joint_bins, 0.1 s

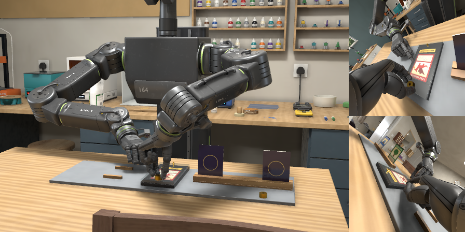R joints 60 29 -92 115 1 -47 69, 459 84 5, 32 32 -89, 63 63 45, 0, tips 28 65 79, 24 92 103, 4 34 54, -8 32 50, -19 31 46. L joints 88 31 -104 60 134 -81 -100, 553 163 40, 0 0 -100, 50 87 0, 17, tips 14 -25 105, 20 -54 105, 6 -55 105, -8 -34 48, -18 -34 43. Torso joints 677. Base. Camera 1484 536 354, -93 -33 -17, -34 94 0

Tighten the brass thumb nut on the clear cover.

128 128 128 128 128 128 128 0 128 128 128 128 128 128 128 128 128 128 128 128 128 128 128 128 128 128 128 128 128 128 82 128 128 128 128 128 128 128 128 128 128 127 130 128 128 128 128 128 128 128
